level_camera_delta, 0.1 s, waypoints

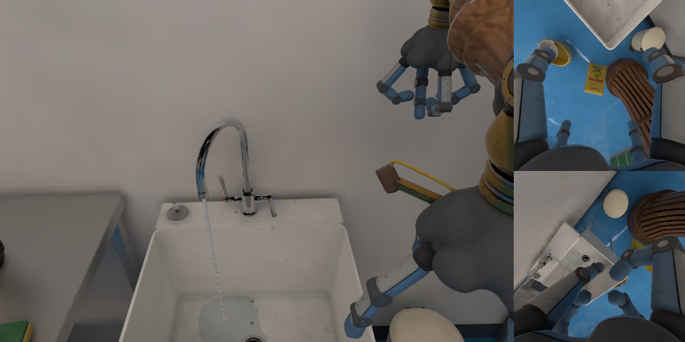R 334 393 719, -3 100 -1, -3 -1 -100, 15, tips 0 0 179, 34 0 132, 0 34 132, -34 0 132. L 201 385 228, 0 100 0, 1 0 100, 195, tips 0 110 179, 110 0 179, 0 -110 179, -110 0 179. Camera 1641, -3 60 80, 100 4 0

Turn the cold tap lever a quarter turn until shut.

R456549509500508509501t500500500i500500500m500500500r500500500 L500500500
